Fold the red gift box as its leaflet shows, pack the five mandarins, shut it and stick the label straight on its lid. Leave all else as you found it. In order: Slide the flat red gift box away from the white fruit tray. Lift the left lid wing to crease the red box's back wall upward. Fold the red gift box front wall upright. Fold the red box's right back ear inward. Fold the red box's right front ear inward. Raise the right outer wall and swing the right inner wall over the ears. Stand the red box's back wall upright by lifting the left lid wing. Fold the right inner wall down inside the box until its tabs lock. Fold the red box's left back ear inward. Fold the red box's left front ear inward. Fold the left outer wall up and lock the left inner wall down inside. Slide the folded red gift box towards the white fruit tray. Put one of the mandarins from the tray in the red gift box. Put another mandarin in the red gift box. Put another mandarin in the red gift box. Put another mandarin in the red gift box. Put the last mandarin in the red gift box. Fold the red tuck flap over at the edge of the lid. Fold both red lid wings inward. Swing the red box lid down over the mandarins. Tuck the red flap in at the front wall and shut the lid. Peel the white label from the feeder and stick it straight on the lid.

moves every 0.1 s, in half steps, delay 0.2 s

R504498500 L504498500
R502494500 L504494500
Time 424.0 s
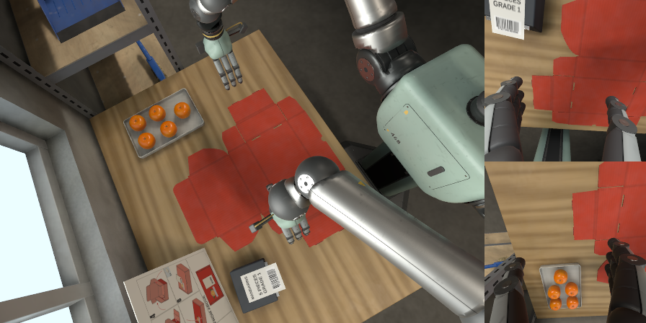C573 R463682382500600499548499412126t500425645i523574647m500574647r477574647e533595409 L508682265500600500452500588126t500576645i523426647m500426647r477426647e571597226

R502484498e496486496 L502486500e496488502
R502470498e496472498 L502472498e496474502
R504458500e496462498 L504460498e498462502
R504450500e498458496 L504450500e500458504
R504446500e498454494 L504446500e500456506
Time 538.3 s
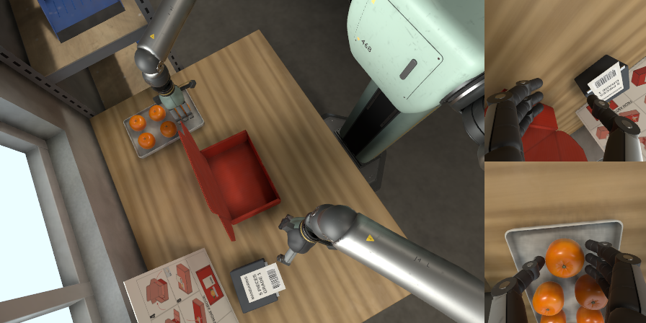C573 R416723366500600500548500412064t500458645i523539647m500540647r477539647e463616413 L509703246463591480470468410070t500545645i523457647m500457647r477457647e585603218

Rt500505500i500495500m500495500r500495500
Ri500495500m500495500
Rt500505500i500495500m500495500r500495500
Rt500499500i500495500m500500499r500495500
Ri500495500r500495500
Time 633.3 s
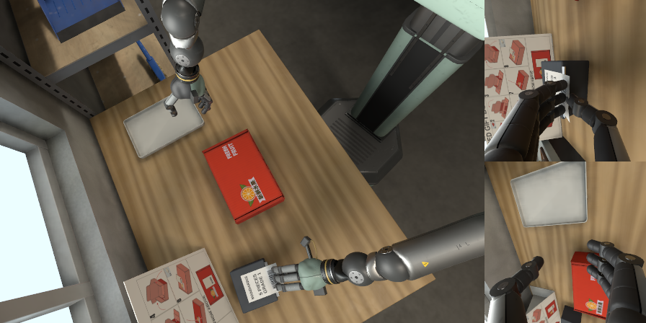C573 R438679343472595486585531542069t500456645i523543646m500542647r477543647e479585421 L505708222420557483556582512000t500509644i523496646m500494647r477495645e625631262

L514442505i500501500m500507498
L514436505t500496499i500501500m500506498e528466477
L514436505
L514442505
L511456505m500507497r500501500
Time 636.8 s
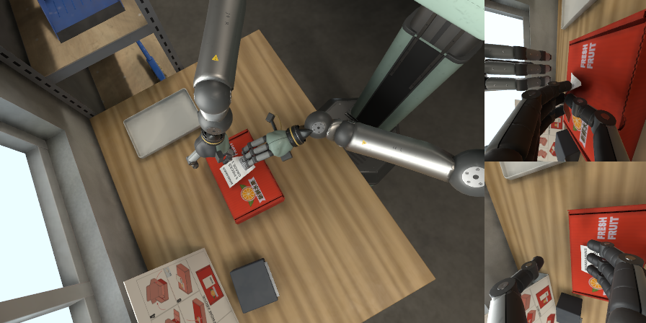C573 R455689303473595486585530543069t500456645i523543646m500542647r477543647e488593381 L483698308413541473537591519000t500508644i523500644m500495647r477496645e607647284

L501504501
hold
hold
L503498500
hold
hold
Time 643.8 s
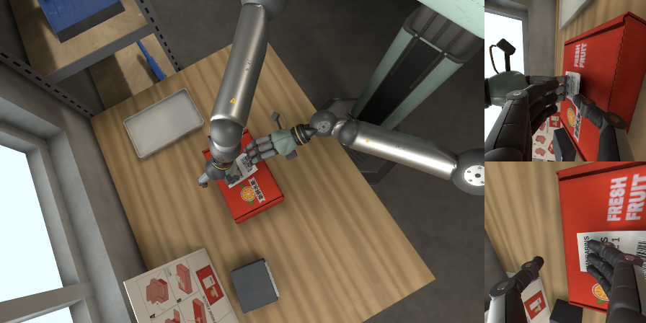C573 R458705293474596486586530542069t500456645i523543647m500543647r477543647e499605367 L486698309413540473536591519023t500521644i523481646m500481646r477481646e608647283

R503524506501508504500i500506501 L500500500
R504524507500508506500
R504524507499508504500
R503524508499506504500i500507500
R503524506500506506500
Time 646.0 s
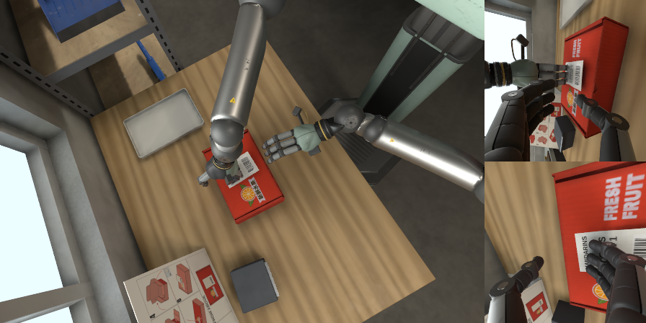C573 R460705294473595486586530541068t500456645i523545646m500542647r477541647e497604369 L506690307413541473537591519038t500528644i523473646m500473646r477472646e621643271

R548510522500496503500r500506500 L563460438r500493500e573458453
R550510523 L540472458
R547510523500498500500i500504501r500506500 L517486483
R544512523500496500500
R540510525i500503501e493502510 L500500500
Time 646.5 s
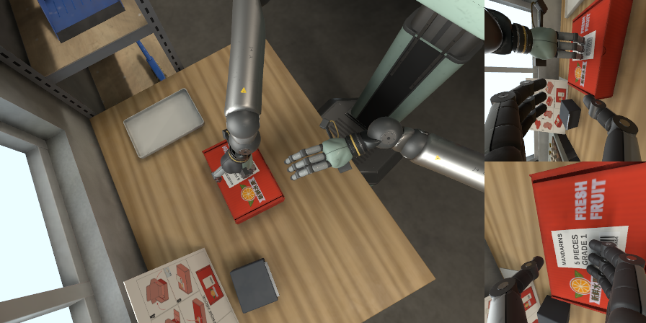C573 R471705298473595485584531544071t500456645i523545646m500545646r477543647e492603375 L519681294413540473536591519059t500539644i523462646m500462646r477462646e637634261

R530510526m500505500e493496510
R516510527e492500514
R500510525m500504501e492504517
R488510521i500505500 L500498503
R475508509m500503501
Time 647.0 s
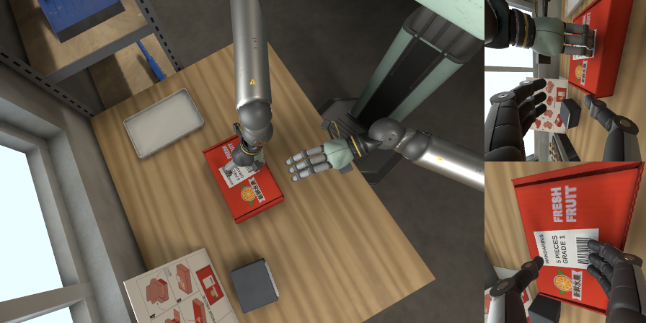C573 R477705303473595485584531545072t500456645i523543647m500545646r477544647e490601380 L519681294413540473536591519059t500539644i523462646m500462646r477462646e637634261

R465510496m500501500r500502500
R456510485i500501500
R454510481i500499500m500495501r500499500
R454508478i500497500m500494501r500497500
R454508478i500496500m500494501r500496500
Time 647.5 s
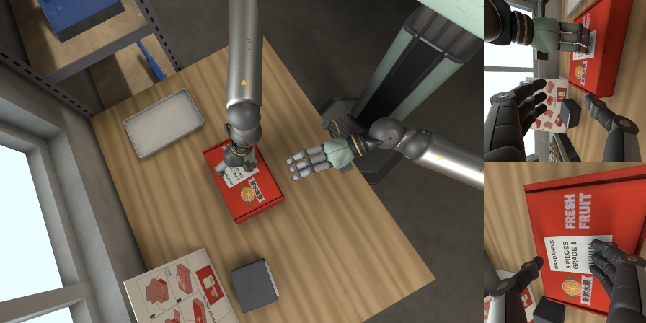C573 R468705301475596486584529545075t500456645i523549646m500549646r477548647e491602377 L519680294413540473536591519059t500539644i523462646m500462646r477462646e637634261

R457508478i500495500m500495500r500495500
R459508480i500495500m500495500r500495500
R460506478
R463506478i500497501m500496501r500497501
R474506478m500496501r500497501
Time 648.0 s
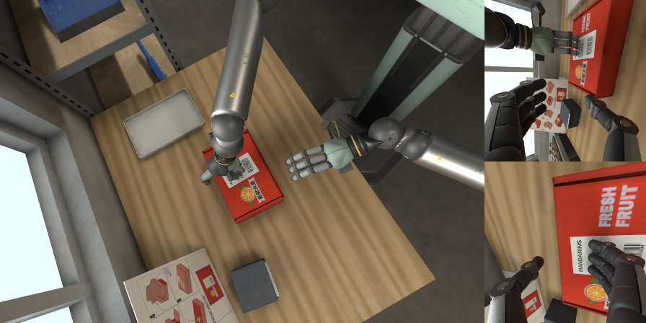C573 R458705294475596486584529546070t500456645i523544646m500544646r477544646e497604369 L519680294413540473536591519059t500539644i523462646m500462646r477462646e637634261

R490506479i500498501
R501506482
R507506487
Ri500501500m500501500r500501500
Rm500502500r500502500
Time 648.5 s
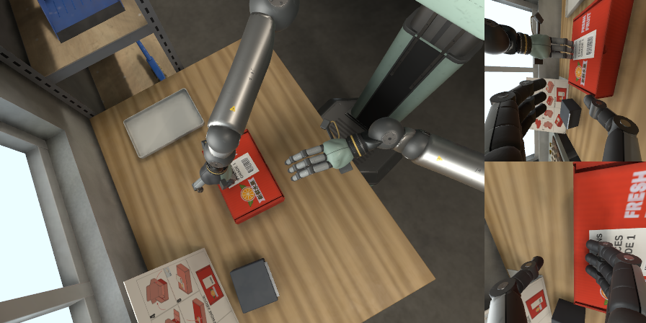C573 R455705289473595486584530546066t500456645i523540647m500540647r477540647e504606361 L519680294413540473536591519059t500539644i523462646m500462646r477462646e637634261

Ri500503500m500503500r500503500
Ri500504500m500504500
Rm500504500r500504500
Ri500504500m500505500
Ri500505500 L501500501
Rm500505500r500504501
Rm500505500r500504501 L503500503
Ri500505500m500505500r500504501
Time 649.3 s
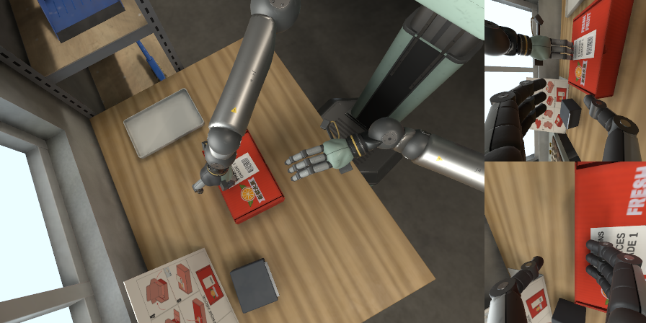C573 R454705289473595485584531546068t500456645i523541646m500541646r477542646e504606361 L519681294413540473536591519059t500539644i523462646m500462646r477462646e637634261

Rm500505500
Ri500505500r500505500
R507500501i500505500m500505500 L503498500t500504500i500497500m500497500r500496500
R509488503i500506500 L507496498t500507500i500493500m500493500r500493500
R510470510 L513494496t500510500i500490500m500490500r500490500
R510448521500504500500i500499500m500499500r500500501 L521490493t500512500i500488500m500488500r500489500
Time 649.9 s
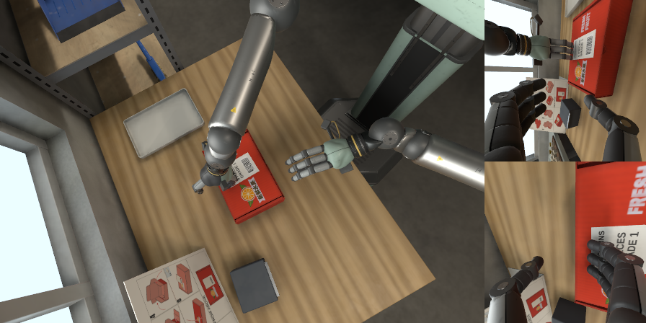C573 R455704288473595485584531546072t500456645i523545646m500545646r477545647e503605362 L519681294413540473536591519064t500541644i523460646m500460646r477459646e638634261

R516440541500510497500t500495500i500501500m500502500r500502500 L527488492t500511500i500490500m500490500r500490500
R524446565503514494500t500492500i500504500m500505500r500505500 L528490491i500494500
R528454586503520491500t500490500i500507500m500507500r500507500 L530490490m500497500r500497500
R531462597503524491500 L530488490e527482490
R533466604503526491500 L530488490e524480490
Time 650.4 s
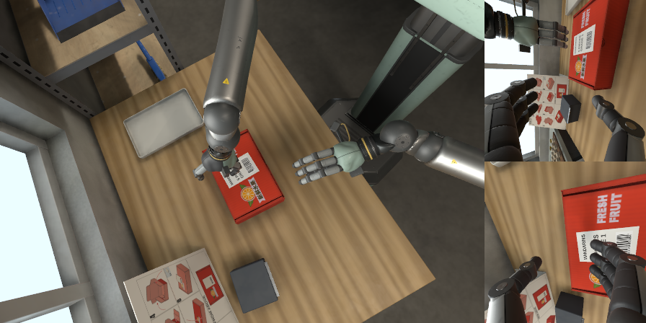C573 R460691301475596489589527537082t500450645i523550647m500550647r477550647e490595378 L526678291413540473536591519089t500554645i523448647m500447647r477447647e645632259

R534468605504526490500e468476580 L528490488
R533470598504524490500e477462567 L529490487e517492497
R530472584504522490500e485454553 L528490488e527486495
R522480566504518493500e492464537 L524492490e525486497
R513488541503510494500e496480518 L517494494e517488497
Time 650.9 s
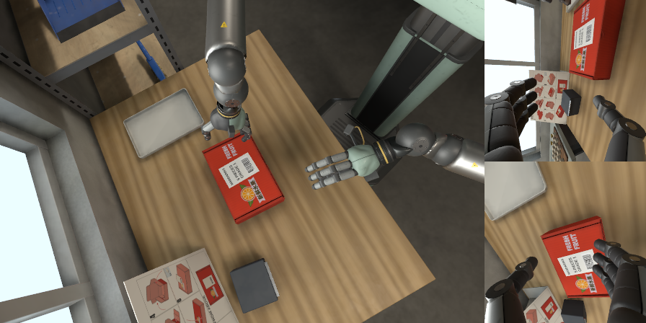C573 R469682327481598496597520516089t500446645i523553646m500553646r477553647e481586399 L533675287413540472536591519090t500555645i523448647m500447647r477447647e653627256

R507496518 L510498498
R502498507501502499500 L504498499
hold
L501498501
hold
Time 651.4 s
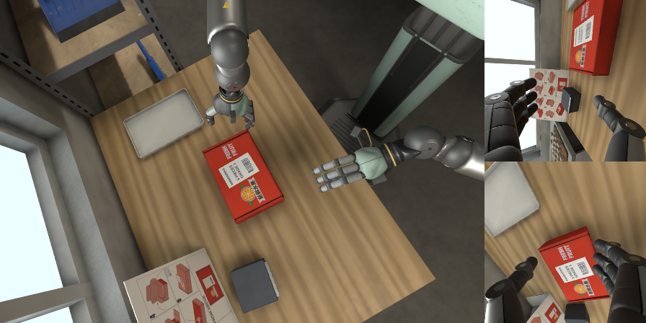C573 R470681333483598498598517512089t500446645i523553646m500553646r477553647e481583403 L536675286413540473536591519090t500555645i523448647m500447647r477447647e655626256

hold
hold
hold
hold
hold
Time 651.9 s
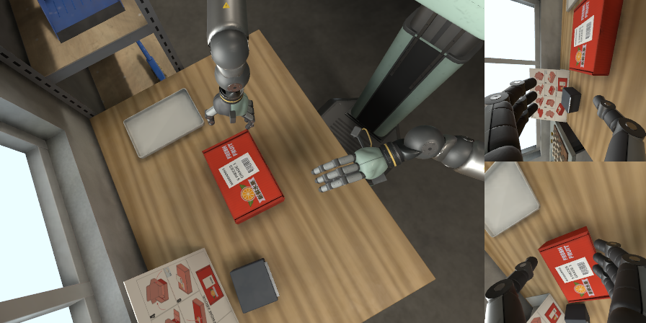C573 R470681333483599498598517512089t500446645i523553646m500553646r477553647e481583403 L536674286413540473536591519090t500555645i523448647m500447647r477447647e655626256

hold
hold
hold
hold
hold
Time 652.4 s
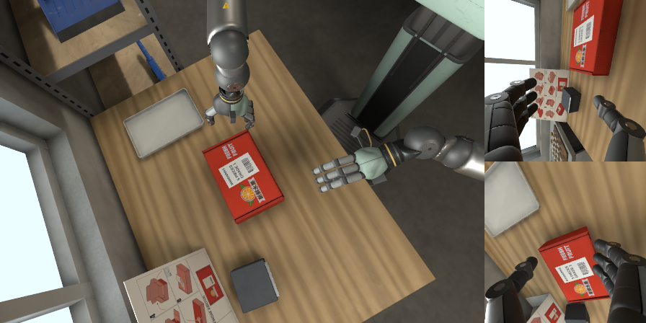C573 R470681333483599498598517512089t500446645i523553646m500553646r477553647e481583403 L536675286413540473536591519090t500555645i523448647m500447647r477447647e655626256

done
